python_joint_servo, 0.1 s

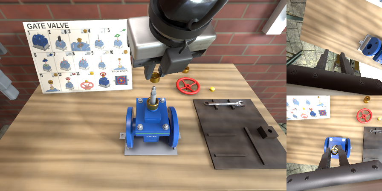R joints 125 26 -94 126 -82 78 85, 346 -25 293, 39 11 -91, 27 -96 0, 21. L joints 122 75 -96 130 -68 104 -114, 300 284 275, 0 0 -100, 17 -99 0, 33. Torso joints 353. Base. Head 0 49. Camera 118 0 475, 66 0 -75, 0 -100 0
right.servo_j([2.182, 0.452, -1.649, 2.193, -1.430, 1.364, 1.482])
right.gripper.move(0.021)
left.servo_j([2.123, 1.317, -1.669, 2.263, -1.182, 1.816, -1.982])
left.gripper.move(0.033)
torso.move(0.353)
base.move(0.000, 0.000, 0.000)
head.move(0.000, 0.849)

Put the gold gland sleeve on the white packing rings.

right.servo_j([2.173, 0.450, -1.657, 2.201, -1.445, 1.357, 1.491])
right.gripper.move(0.017)
